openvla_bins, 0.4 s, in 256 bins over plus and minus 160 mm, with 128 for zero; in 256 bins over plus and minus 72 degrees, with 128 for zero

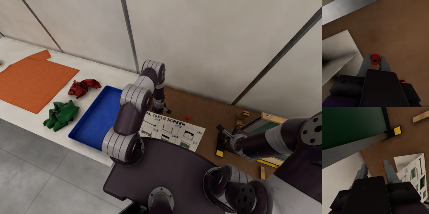R 354 148 631, 29 4 96, -45 89 10, 50. L -13 52 984, 0 50 86, 76 -56 33, 29. Base. Camera 1686, 0 -50 -86

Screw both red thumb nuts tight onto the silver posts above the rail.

123 125 129 126 127 126 134 128 123 120 128 128 128 0 128 128 128
